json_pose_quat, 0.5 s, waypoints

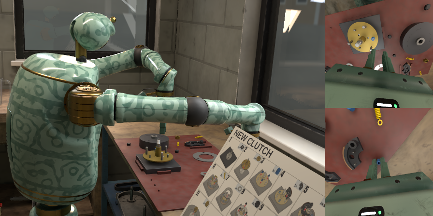R 660 -203 21, 0 0 -100, 71 71 0, 11. L 406 -2 126, 0 0 -100, 40 91 0, 20. Base. Camera -57 -1375 571, 31 92 -24, 95 -30 5
{"right": {"position": [0.660, -0.203, 0.021], "rotation": [0.001, -0.383, -0.924, 0.000], "gripper": 0.011}, "left": {"position": [0.406, -0.002, 0.126], "rotation": [0.002, 0.207, 0.978, -0.001], "gripper": 0.020}, "base": [0.000, 0.000, 0.000]}

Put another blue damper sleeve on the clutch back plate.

{"right": {"position": [0.661, -0.203, 0.030], "gripper": 0.000}, "left": {"position": [0.508, 0.055, 0.112], "rotation": [-0.001, 0.031, 1.000, -0.003], "gripper": 0.029}}
